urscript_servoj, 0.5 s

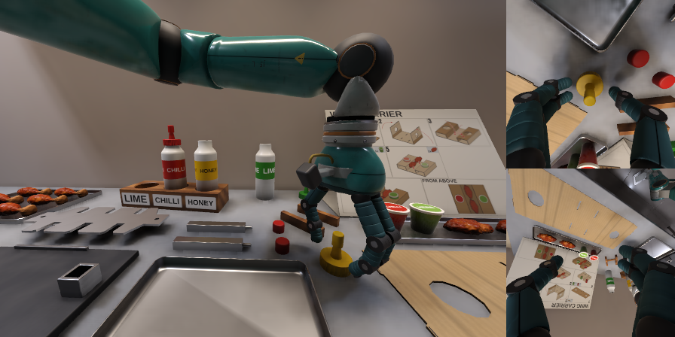R joints 94 86 -51 103 -65 81 68, 492 -237 249, 18 42 -89, -91 41 1, 82, tips 0 -50 145, 12 49 147, -12 49 147. L joints 103 53 -85 112 -90 77 147, 430 90 32, 1 0 -100, 41 91 0, 53, tips 0 36 145, 12 -35 146, -12 -35 146. Torso joints 445. Base. Head 37 11. Camera 180 56 191, 79 59 -19, 60 -80 0
servoj([1.6320, 1.5001, -0.8959, 1.8018, -1.1283, 1.4188, 1.1946]) # right
rq_move(89) # right
set_thumb([0.000, -0.050, 0.145]) # right
set_index([0.012, 0.049, 0.147]) # right
set_middle([-0.012, 0.049, 0.147]) # right
servoj([1.7936, 0.9197, -1.4804, 1.9504, -1.5672, 1.3513, 2.5668]) # left
rq_move(147) # left
set_thumb([0.000, 0.036, 0.145]) # left
set_index([0.012, -0.035, 0.146]) # left
set_middle([-0.012, -0.035, 0.146]) # left
set_torso([0.445])
set_base([0.000, 0.000, 0.0000])
set_head([0.6403, 0.1913])

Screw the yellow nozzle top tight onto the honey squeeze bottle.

rq_move(87) # right
servoj([1.7736, 0.9061, -1.4920, 1.9429, -1.5925, 1.3369, 2.5720]) # left
